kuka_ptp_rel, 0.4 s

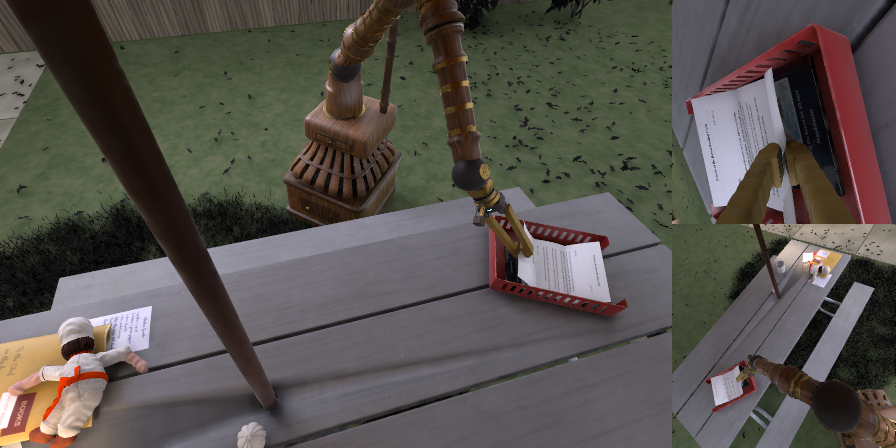R joints -50 42 94 73 32 -18, 582 931 67, -9 69 -72, 9 -71 -70, 1. Camera 1411 753 932, -56 -32 -77, -50 86 1

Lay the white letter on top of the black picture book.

PTP_REL {A1 -0.10, A2 -0.01, A3 -0.24, A4 -1.13, A5 -0.18, A6 1.07}
GRIP(41.5)
